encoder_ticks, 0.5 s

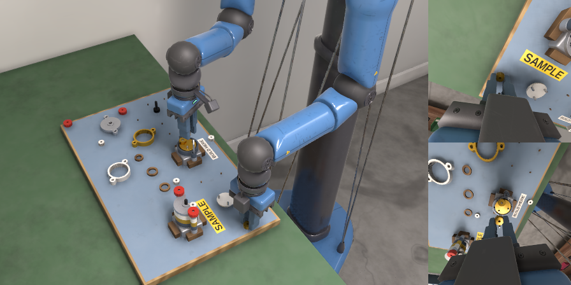R joints -37 5 107 0 -111 99, 379 9 134, -1 0 -100, -89 -46 1, 17. L joints 11 -13 108 0 -95 6, 350 268 40, 0 0 -100, 29 -96 0, 17. Torso joints 832. Base. Camera 779 864 1004, -35 -63 -70, -87 49 0
1629,2100,3261,2050,780,3179,17,2173,1901,3272,2047,972,2117,17,832,0,0,2048

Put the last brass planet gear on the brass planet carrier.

1628,2087,3195,2050,859,3178,0,2173,1901,3273,2047,972,2117,0,832,0,0,2048
